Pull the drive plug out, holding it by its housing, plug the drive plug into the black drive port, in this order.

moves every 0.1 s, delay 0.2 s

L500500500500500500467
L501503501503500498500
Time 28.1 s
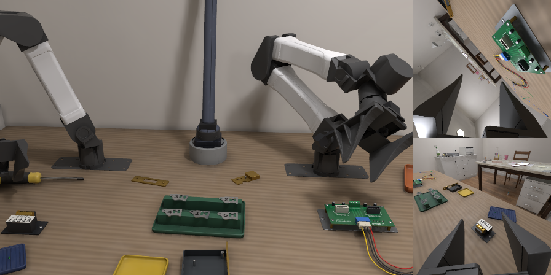C523 R403594430562528427430479432075 L574596426482545412577562515075

L503508503509501495500
L504510503515503493500
L504510502521506491500
L504505500524509489500
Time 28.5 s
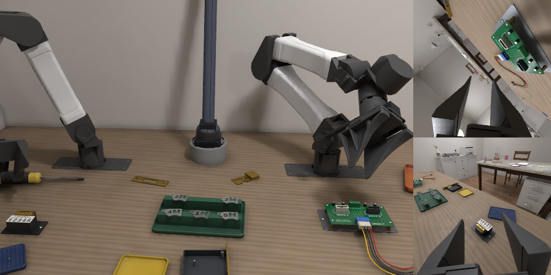C523 R403594430562528427430479432075 L574597426481547414578561516042

L505503499524511488500
L505503499525512487500
L505504500526512487500
L505506502527513487500
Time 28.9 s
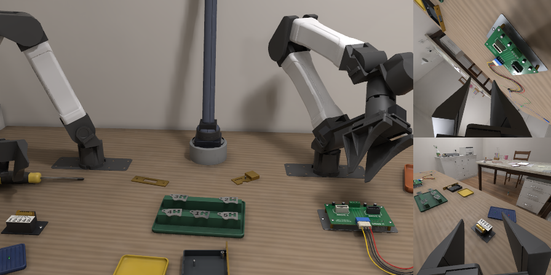C523 R403594430562528427430479432075 L573598425477564427582553521042

L505505502527513487500
L505505503526513487500
L505505503526513487500
L505505503527513488500
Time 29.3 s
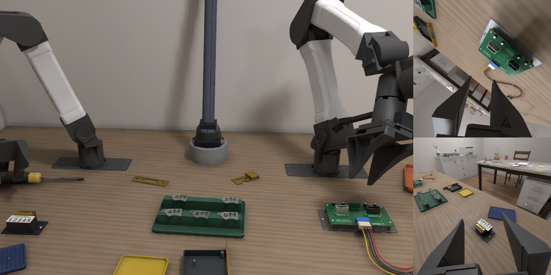C523 R403594430562528427430479432075 L574599423476581447589541521042

L505505504527514488500
L506505503527514488500
L506505503527514488500
L505506503527515488500
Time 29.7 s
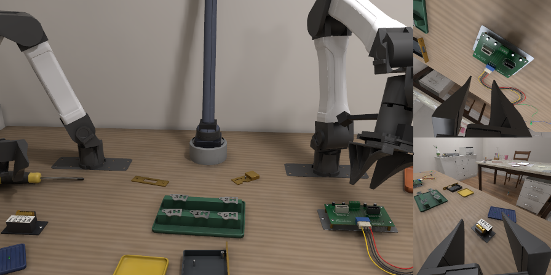C523 R403594430562528427430479432075 L574600422478593470594528519042

L505506503527515488500
L505507503527515488500
L506507502527515489500
L506509501527515489500
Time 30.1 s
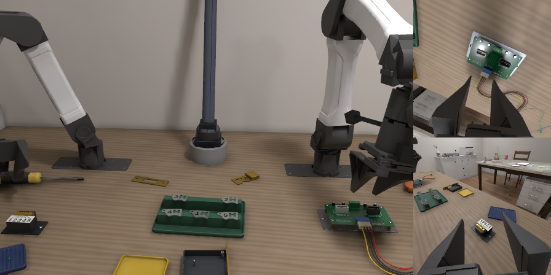C523 R403594430562528427430479432075 L574603420484599495598516512042

L506510499526514489500
L505511497524514490500
L503512495521513491500
L502510495518511493500
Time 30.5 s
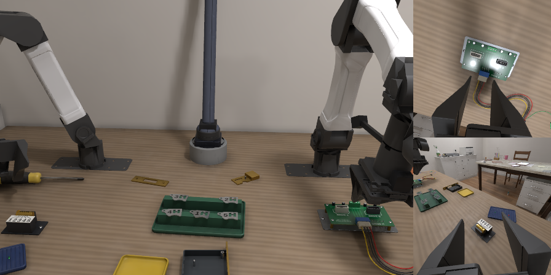C523 R403594430562528427430479432075 L575606419493598519600506504042

L501508496514509495500
L501505498
hold
L502499501504504498500
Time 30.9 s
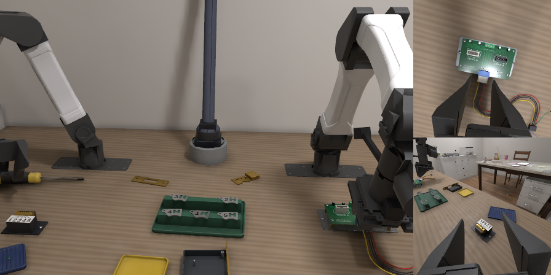C523 R403594430562528427430479432075 L575610416501594534600501496042

hold
L501500500502504499496
L501501499503502498500
L501503499505501496500
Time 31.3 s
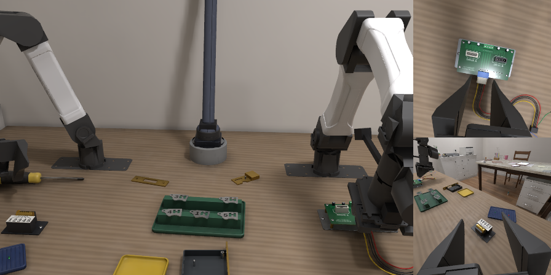C523 R403594430562528427430479432075 L575610417502593537600500495039

L502508498507500495500
L501513497509500494500
L501518496510500494500
L500520496511500495500
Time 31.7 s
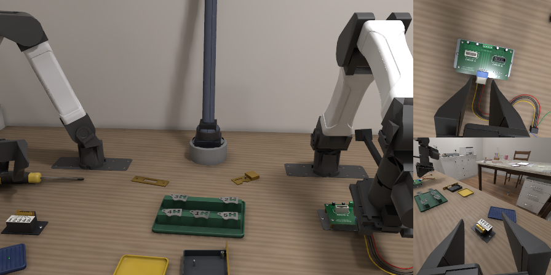C523 R403594430562528427430479432075 L576611416504592539600499494038

L500518496509500496500
L500514497507500497500
L500508498505500497500
hold
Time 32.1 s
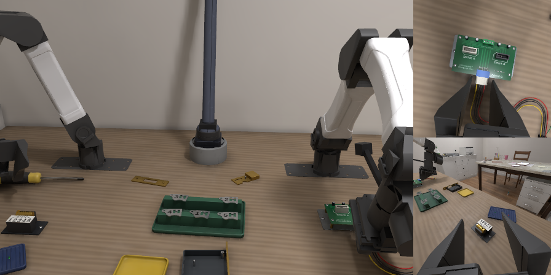C523 R403594430562528427430479432075 L576616415506588547600496494038

hold
hold
L499501500502500498494
hold
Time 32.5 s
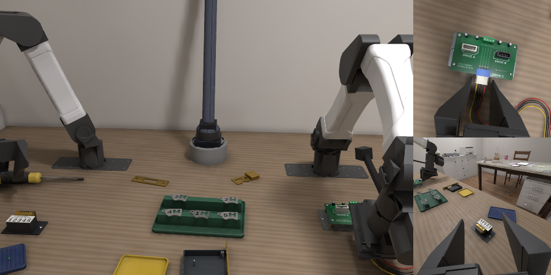C523 R403594430562528427430479432075 L576617415506587549600496494038

L499502500502500498494
hold
L499502500502500498494
hold
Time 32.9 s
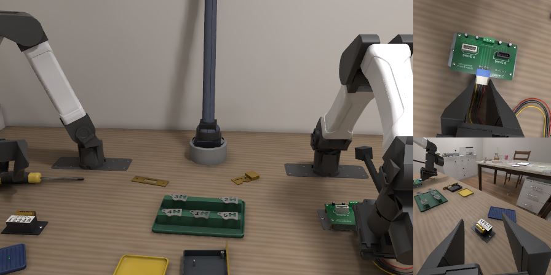C523 R403594430562528427430479432075 L576617415506587549600496494027

L501501500502501498494
hold
L501501499502501498494
L500501491499501498500
L499501478495501499500
L498501467491501500500
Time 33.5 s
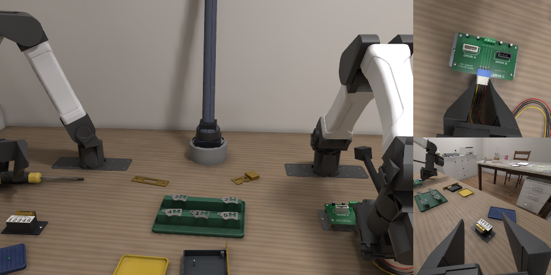C523 R403594430562528427430479432075 L576617415506587549600496495022

L497502458486501500500
L497502455482502500500
L497502454
hold
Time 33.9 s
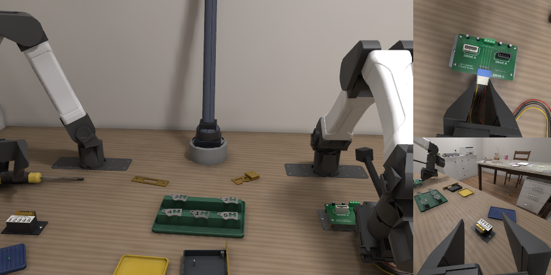C523 R403594430562528427430479432075 L575617415506584553600496495022

hold
L497502445471502500500
L496501434465502500500
L496500427461502500500
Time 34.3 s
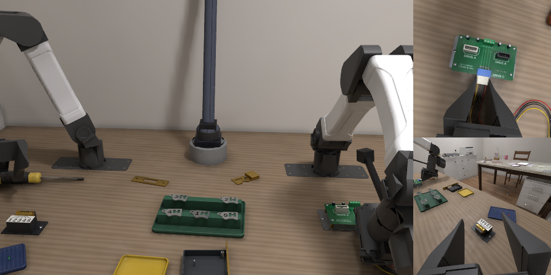C523 R403594430562528427430479432075 L575618414506584555600496494022

L495499421458502500500
L495498419457502501500
L495498417456502501500
L495497416455502501500
L494497415455502501500
L494497414454502501500
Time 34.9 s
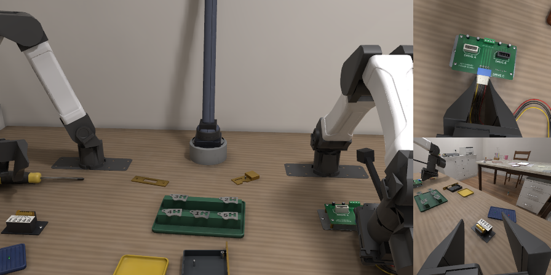C523 R403594430562528427430479432075 L575617413506584554600496495022

L494497413
L494497412453502501500
L495497415454502500500
L497493439466502500500
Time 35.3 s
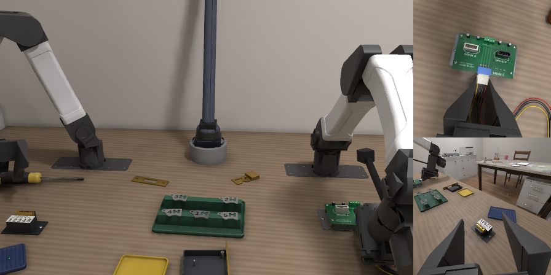C523 R403594430562528427430479432075 L575617413506585553600496495022

L500485494494501499500
L502486523510501499500
L502489527
hold
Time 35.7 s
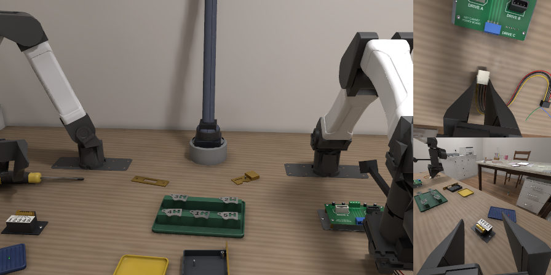C523 R403594430562528427430479432075 L575617397506597525600496495022

hold
hold
hold
L501499497496502500508
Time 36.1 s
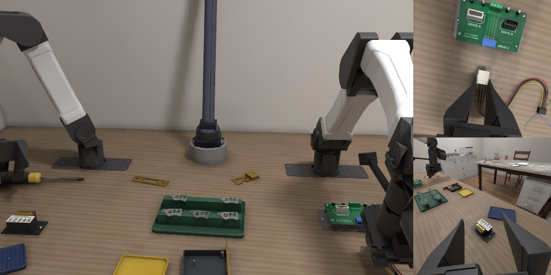C523 R403594430562528427430479432075 L575615401506594532600496495022

L502500489489502502500
L505492491482502503500
L508482497474502504500
L510472505469502504500
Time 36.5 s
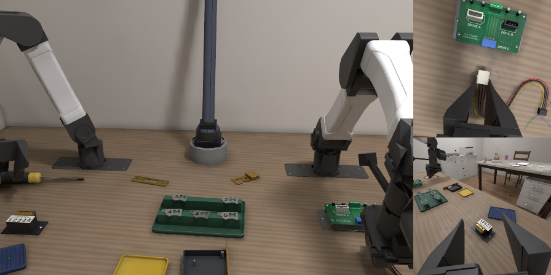C523 R403594430562528427430479432075 L575616401505595532600496495022

L514469512465501504500
L517477518465501504500
L518490523468501503500
L517505527473501503500
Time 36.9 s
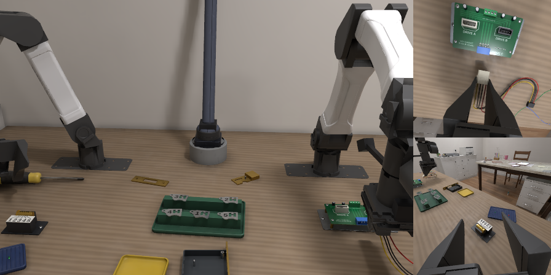C523 R403594430562528427430479432075 L577610406503600509600497495022

L514514528478500502500
L510517521
L506516512487501502500
L503511502
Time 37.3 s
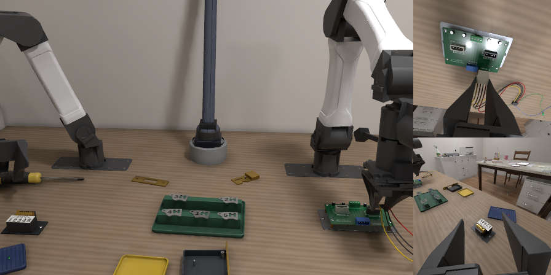C523 R403594430562528427430479432075 L582610418502599488600498498022

L502506496
hold
hold
hold
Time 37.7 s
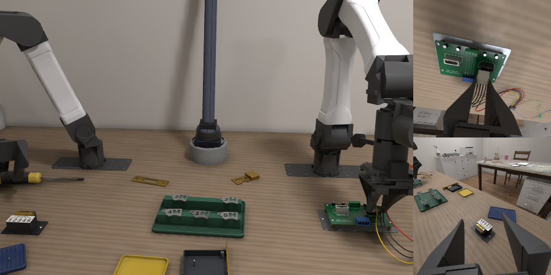C523 R403594430562528427430479432075 L583614421501598482600498498022

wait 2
L501501499498500501509
L501503499497500501500
L501504500
L501506503499500501500
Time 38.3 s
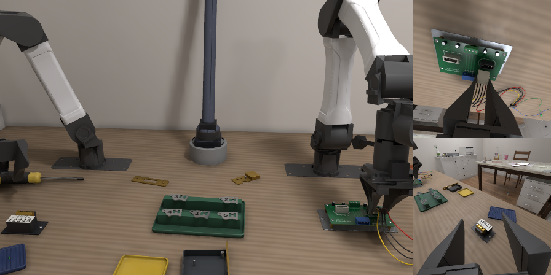C523 R403594430562528427430479432075 L583614420501598480600498497022

L501506516504500501500
L500505528510500502500
L501501527514500502500
L501496523517500503500
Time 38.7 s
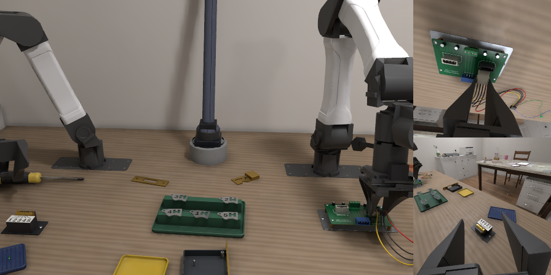C523 R403594430562528427430479432075 L583615420501598480600499498023

L501494525521500503500
L501493527523500503500
L501494528521500503500
L501495528519500502500
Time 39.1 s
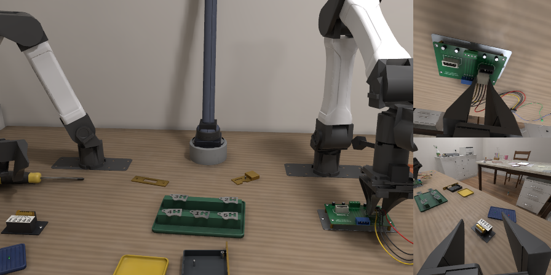C523 R403594430562528427430479432075 L583615422500599486600500498023

L501495528
hold
hold
L501499520511501501500
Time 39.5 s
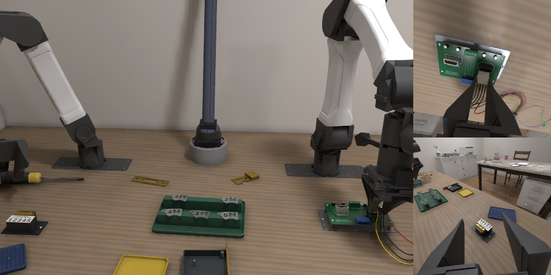C523 R403594430562528427430479432075 L583614422498600493600502498023

L502502515509501501500
L502504514
L502504516510500501500
L501502522513500501500
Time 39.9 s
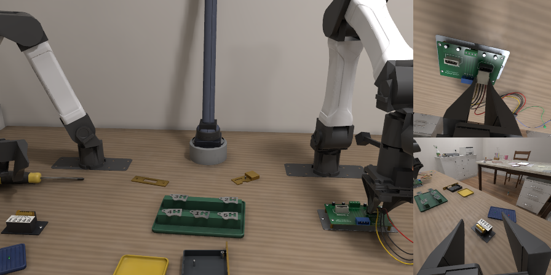C523 R403594430562528427430479432075 L583614422498600494600502498023

L501499528515500502500
L500496531516500502500
L500493533517499502500
L500492533
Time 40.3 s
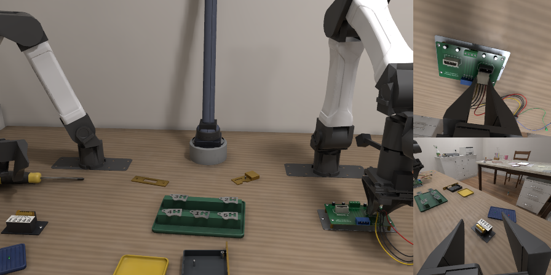C523 R403594430562528427430479432075 L583615422498600496600502498023

L501491533517499502500
L501491532
hold
hold
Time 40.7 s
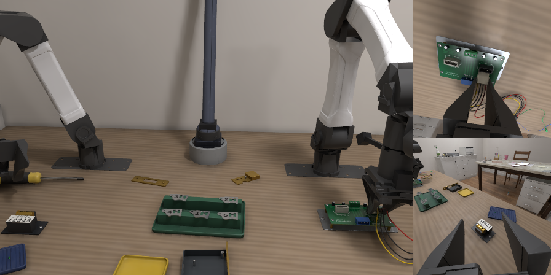C523 R403594430562528427430479432075 L583614423497600497600503498023

hold
hold
L500494533516500501500
L500493537518500502500
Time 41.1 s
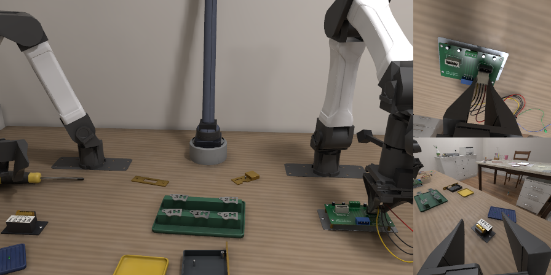C523 R403594430562528427430479432075 L583614423497600498600503499023

L499492540520500502500
L499491544521500502500
L498491545521500502500
L498491545521500502500
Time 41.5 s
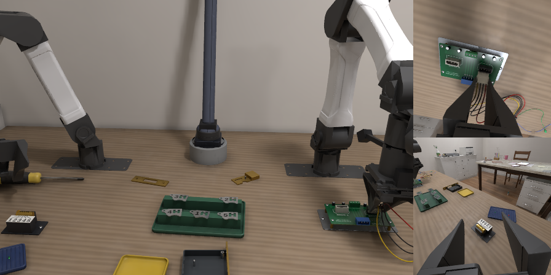C523 R403594430562528427430479432075 L583613423497600499600503499023

L498491545521500502500
hold
L498492544521500502509
hold
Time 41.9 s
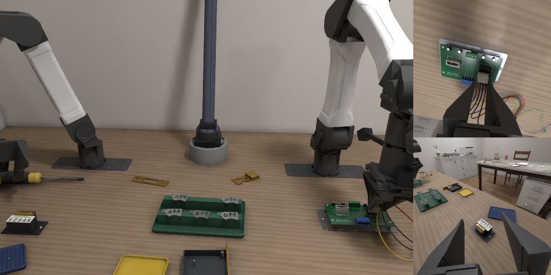C523 R403594430562528427430479432075 L583613424497600500600503499023

hold
hold
hold
hold
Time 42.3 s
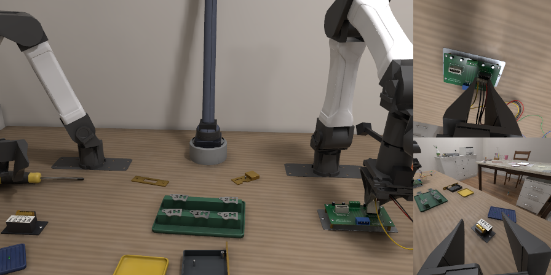C523 R403594430562528427430479432075 L583612428496600507600504499023

hold
hold
hold
hold
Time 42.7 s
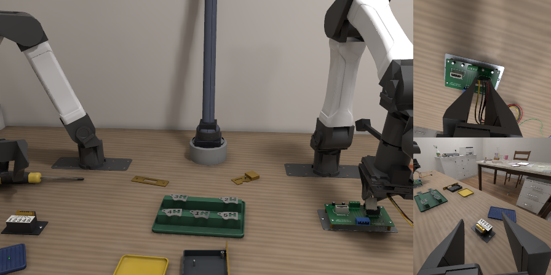C523 R403594430562528427430479432075 L582611431495599511600505499023

hold
hold
hold
hold
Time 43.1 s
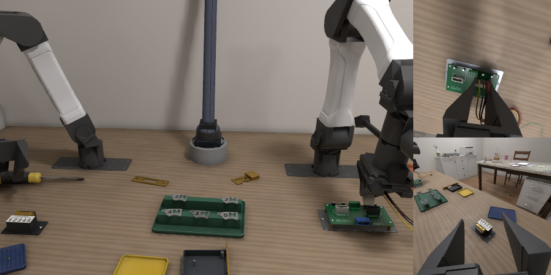C523 R403594430562528427430479432075 L582610433495599515600506499023

hold
hold
hold
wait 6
L505500505508500496500
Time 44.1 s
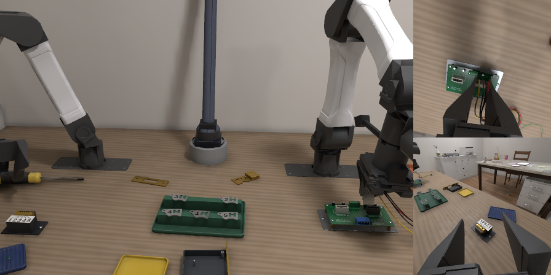C523 R403594430562528427430479432075 L582610434495599515600506499023

L506499505512501493500
L507501503517502491500
L507503499518502490500
L506505498515502492500
L505506500512501493500
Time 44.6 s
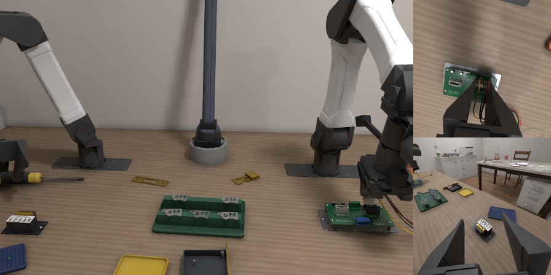C523 R403594430562528427430479432075 L583611435497597523600503499023

hold
hold
hold
L503503491498500497500
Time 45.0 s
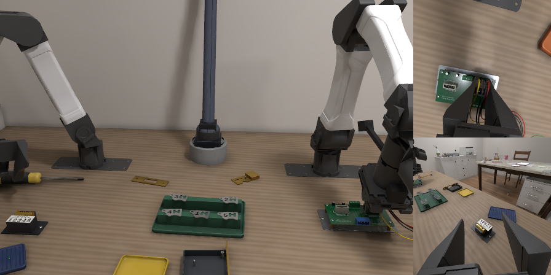C523 R403594430562528427430479432075 L584613435502594534600499497023

L504506482494500497500
L504507475491500497500
L503508468488500497500
L503508466487500497500
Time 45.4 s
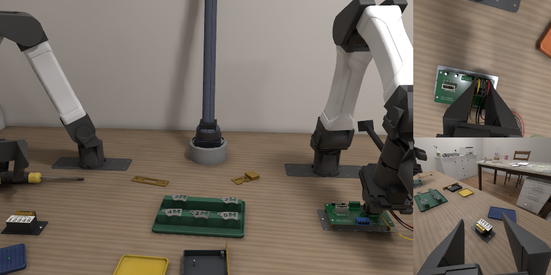C523 R403594430562528427430479432075 L584613435503594535600498497023

L503508464486500497500
L503508465
hold
hold
